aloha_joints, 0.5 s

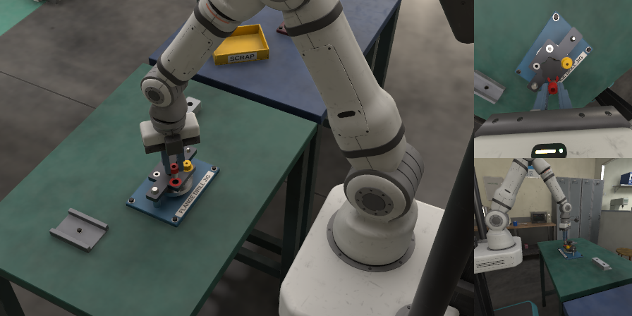R joints -1 24 124 0 32 49, 488 4 110, 0 0 -100, -74 -67 0, 17. Torso joints 524. Base. Camera -49 779 1099, 31 -62 -72, -90 -44 0
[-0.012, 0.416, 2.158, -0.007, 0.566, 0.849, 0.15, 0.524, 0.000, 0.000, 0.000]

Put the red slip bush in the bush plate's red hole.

[-0.006, 0.443, 2.159, -0.009, 0.534, 0.845, 0.00, 0.524, 0.000, 0.000, 0.000]
